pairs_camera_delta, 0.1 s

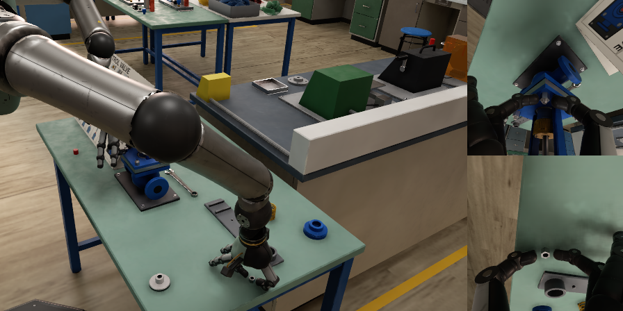R 44 296 1039, 2 78 62, -80 -36 48, 24, tips 0 -21 129, 23 102 129, 0 20 131, -23 102 129. L -313 -13 1287, 25 88 40, 30 -47 83, 17, tips 0 18 129, 23 -102 129, 0 -17 130, -23 -103 129. Base. Camera 778, 7 -86 -50

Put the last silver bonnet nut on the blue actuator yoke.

R: position x=+0 y=+3 z=+2 rotation rx=+0.1 ry=+0.1 rz=-0.1 grip=-1 thumb thumb_x=+0 thumb_y=+0 thumb_z=+0 index index_x=+0 index_y=+0 index_z=+0 middle middle_x=+0 middle_y=+0 middle_z=+0 ring ring_x=+0 ring_y=+0 ring_z=+1 | L: position x=+0 y=+1 z=+0 rotation rx=-0.1 ry=+0.0 rz=-0.1 grip=+1 thumb thumb_x=+0 thumb_y=+1 thumb_z=+1 index index_x=+0 index_y=+0 index_z=+0 middle middle_x=+0 middle_y=+0 middle_z=+0 ring ring_x=+0 ring_y=+0 ring_z=+0 | base forward=+0 left=+0 turn_left=+0.0
